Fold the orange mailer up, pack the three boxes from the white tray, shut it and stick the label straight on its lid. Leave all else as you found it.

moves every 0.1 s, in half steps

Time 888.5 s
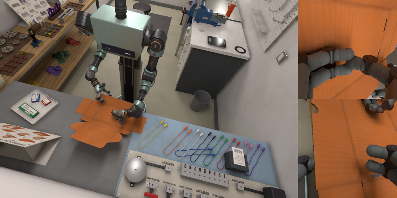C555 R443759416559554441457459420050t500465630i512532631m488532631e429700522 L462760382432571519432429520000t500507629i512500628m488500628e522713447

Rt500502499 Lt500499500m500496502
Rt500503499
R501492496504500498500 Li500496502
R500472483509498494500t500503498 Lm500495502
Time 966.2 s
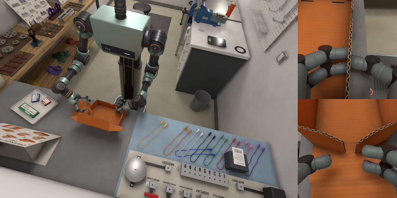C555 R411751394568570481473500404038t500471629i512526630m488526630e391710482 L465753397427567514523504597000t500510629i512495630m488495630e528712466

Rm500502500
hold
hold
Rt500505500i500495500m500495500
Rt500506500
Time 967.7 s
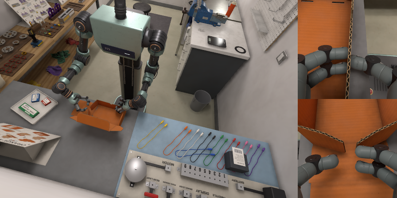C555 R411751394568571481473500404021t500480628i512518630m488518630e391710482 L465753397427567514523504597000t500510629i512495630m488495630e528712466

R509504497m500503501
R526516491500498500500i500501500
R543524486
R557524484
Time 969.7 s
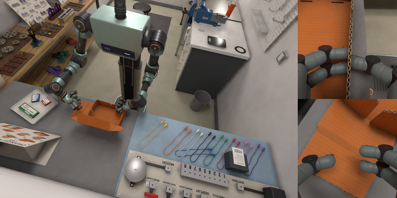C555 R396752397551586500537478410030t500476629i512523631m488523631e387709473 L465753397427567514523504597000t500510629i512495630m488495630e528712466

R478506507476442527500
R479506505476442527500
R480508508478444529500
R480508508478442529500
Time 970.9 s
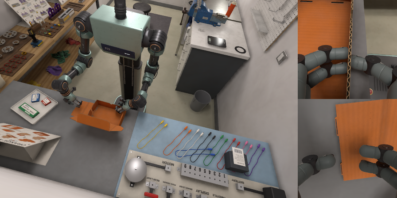C555 R386756399513599497596486475030t500476629i512523631m488523631e396712477 L465753397427567514523504597000t500510629i512495630m488495630e528712466

R502542494498500499500
R503544495
R506530499
R504514501
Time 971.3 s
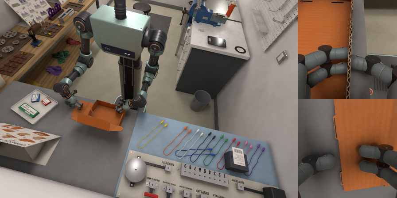C555 R386763398514599496596486475030t500476629i512523631m488523631e398712477 L465753397427567514523504597000t500510629i512495630m488495630e528712466

R503504502
R507502500
R513502499t500499502
R517502497500500500500
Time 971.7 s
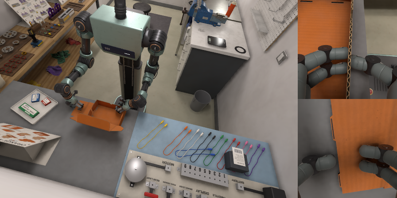C555 R387764398513599496596486475030t500476628i512523631m488523631e399712477 L465753397427567514523504597000t500510629i512495630m488495630e528712466

R518500498
R518500498
R517500500
R514500500t500503501
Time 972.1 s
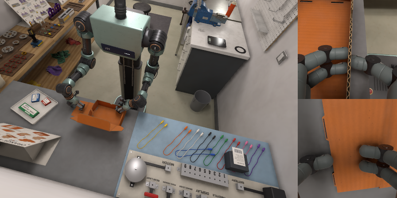C555 R389763397513599496596487475033t500473630i512523631m488523631e402713476 L465753397427567514523504597000t500510629i512495630m488495630e528712466

R512500501
R509498501t500506500
R509496501t500507499
R512492501499500494500t500508498
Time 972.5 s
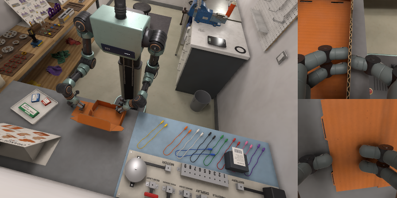C555 R390763397513599496596487475035t500471632i512523631m488523631e403713476 L466753397427567514523504597000t500510629i512495630m488495630e528712466

R513488499t500509497
R512484501499500494500t500510496
R512484501497500493500t500511495
R512484501497500491500t500512495
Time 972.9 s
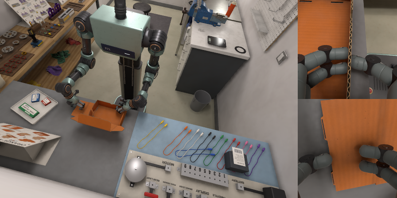C555 R391761397515599496596485475035t500471632i512523631m488523631e401713476 L466753397427567514523504597000t500510629i512495630m488495630e529712466

R512484501498500489500t500513494
R514478500497500483500t500513494
R516474499495502475500t500514493
R513472499493502471500t500505498
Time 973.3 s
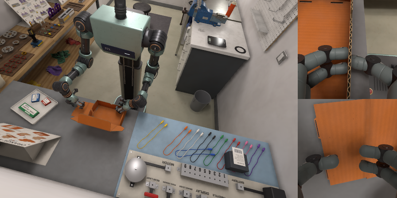C555 R392757397524597494594476476026t500480628i512523631m488523631e396712477 L466753397427567514523504597000t500510629i512495630m488495630e528712466

R510468500490500469500t500495502
R514466500489500466500t500492504
R518466498492500465500
R519470496494500469500t500497501
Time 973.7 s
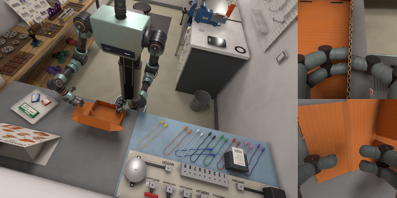C555 R396750396547587488585452478029t500477629i512523631m488523631e386709480 L465753397427567514523504597000t500510629i512495630m488495630e528712466

R522474493494500474500
R525480495495500479500
R527486497496500485500t500505500i500495500m500495500
R521500498498500496500
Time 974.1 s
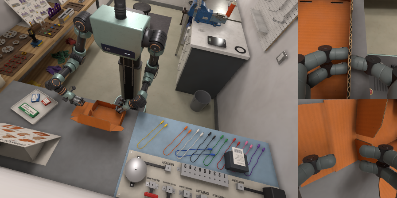C555 R401746395560579485576439480028t500477629i512523631m488523631e384708481 L465753397427567514523504597000t500510629i512495630m488495630e528712466

R514512497500500507500t500505500i500495500m500495500
R504514501503500514500t500503500i500495500m500495500
R498510503503500514500t500502500i500495500m500495500
R493506503504500512500t500502500i500495500m500495500
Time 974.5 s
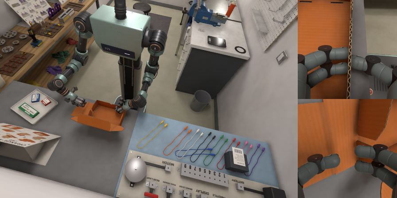C555 R402748394554583485580444479017t500482630i512516631m488516631e388709480 L465753397427567514523504597000t500510629i512495630m488495630e528712466

R493506503504500512500t500503500i500495500m500495500
R494506501504500512500t500504500i500495500m500495500
R496506502504500512500t500504500i500495500m500495500
R498502503502500508500t500504500i500495500m500495500
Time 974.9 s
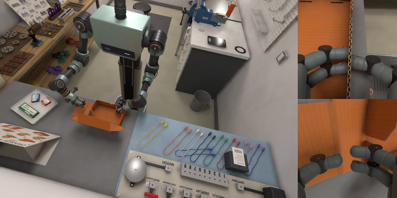C555 R400750395548587487584450478009t500485630i512512631m488511631e391710478 L465753397427567514523504597000t500510629i512495630m488495630e528712466

Rt500504500i500495500m500495500
Rt500504500i500495500m500495500
Rt500504500
Rt500505500
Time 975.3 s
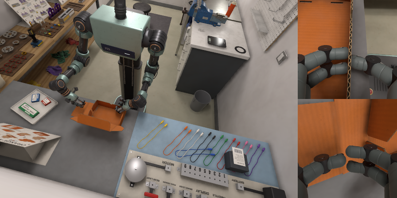C555 R400750395546588488585453477000t500490630i512506631m488505631e391710479 L465753397427567514523504597000t500510629i512495630m488495630e528712466

Rt500505500
R497496501501500503500t500500499i500499499m500499499
R479482505504498515500t500495500i500504500m500504500
R460470509508498527500t500487501i500512500m500512500
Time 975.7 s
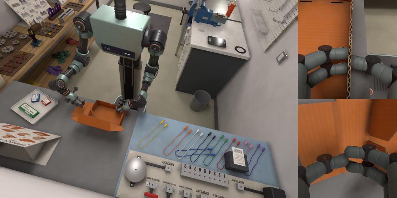C555 R398749395542590489587456477000t500492630i512505631m488505631e391710478 L465753397427567514523504597000t500510629i512495630m488495630e528712466

R449482511509498536500t500484501i500517500m500518500
R450508512508500537500i500515500
R460536512507500532500
R472552510507500525500
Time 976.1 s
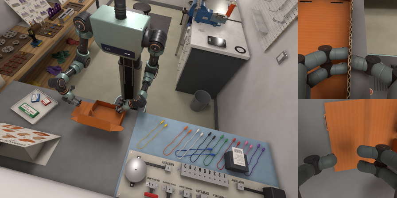C555 R388750397520598495595479476027t500477631i512521631m488521631e393711476 L465753397427567514523504597000t500510629i512495630m488495630e528712466

R487538505504500515500t500499499
R496516502
hold
hold
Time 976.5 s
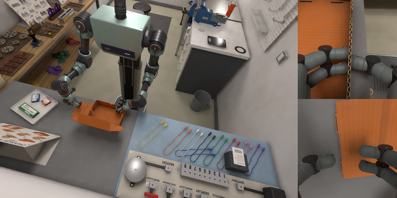C555 R386756398514599497596486476030t500476630i512523631m488523631e396712476 L465753397427567514523504597000t500510629i512495630m488495630e528712466

hold
R502520501
R504542501
R506544502
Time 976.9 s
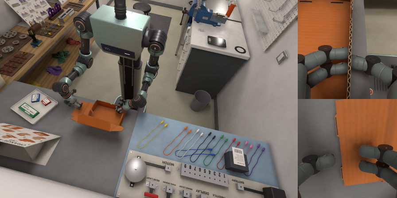C555 R386761398514599497596486476030t500476630i512523631m488523631e397712476 L465753397427567514523504597000t500510629i512495630m488495630e528712466

R507530500
R504516501
hold
R507502500
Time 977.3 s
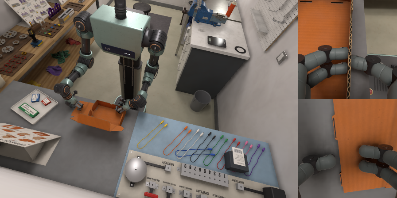C555 R387764398513599497596487475029t500477628i512523631m488523631e399712476 L465753397427567514523504597000t500510629i512495630m488495630e528712466

R513502499 Li500511494m500510494
R517502497t500499502
R518502498
R517500500
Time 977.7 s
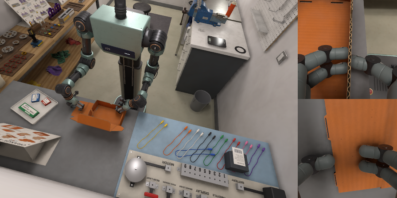C555 R389764397513599496596487475031t500474629i512523631m488523631e401713475 L465753397427567514523504597000t500510629i512495630m488495630e528712466

R514500500
R512500501
R512498501t500503501
R510496500t500505500
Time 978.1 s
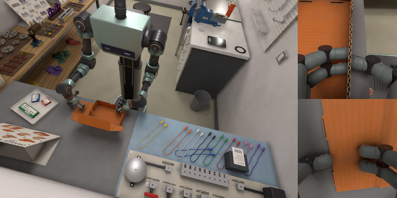C555 R390763397512599497596487476034t500472631i512523631m488523631e403713475 L465753397427567514523504597000t500510629i512495630m488495630e528712466

R509494501
R510492500498500496500t500507498
R512488501499500494500t500508497
R512484501497500493500t500509497
